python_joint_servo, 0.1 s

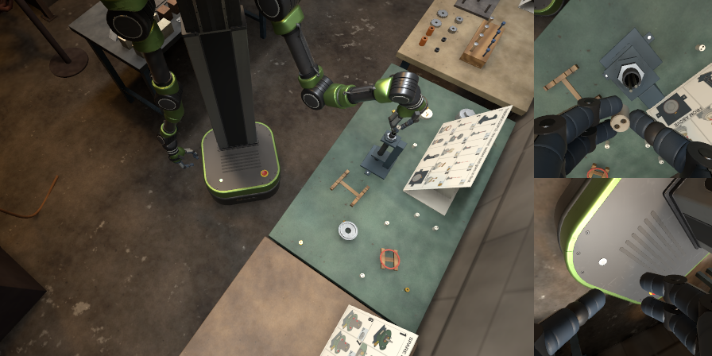R joints 101 -5 30 40 -41 95, 100 -253 465, -4 54 -84, -72 57 40, 29, tips 0 -24 145, 12 23 147, -12 23 146. L joints 44 24 111 -27 -103 -150, 410 609 1048, 1 -1 -100, 3 100 0, 6, tips 0 13 145, 12 -9 147, -12 -11 147. Torso joints 642. Base. Camera 959 50 2042, -40 5 -92, 16 99 -2
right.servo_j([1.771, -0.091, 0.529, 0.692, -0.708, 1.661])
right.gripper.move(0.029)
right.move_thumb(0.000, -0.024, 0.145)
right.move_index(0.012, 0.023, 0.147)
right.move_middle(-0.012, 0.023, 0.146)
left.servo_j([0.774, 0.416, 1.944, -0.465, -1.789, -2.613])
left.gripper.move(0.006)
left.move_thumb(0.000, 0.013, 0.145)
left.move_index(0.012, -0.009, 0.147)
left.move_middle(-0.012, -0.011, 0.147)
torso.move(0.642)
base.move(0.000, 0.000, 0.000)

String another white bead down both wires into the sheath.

right.servo_j([1.770, -0.092, 0.530, 0.692, -0.708, 1.661])
right.move_index(0.012, 0.023, 0.146)
left.servo_j([0.795, 0.429, 1.934, -0.464, -1.789, -2.627])
left.gripper.move(0.000)
left.move_thumb(0.000, 0.007, 0.143)
left.move_index(0.012, -0.005, 0.145)
left.move_middle(-0.012, -0.007, 0.145)
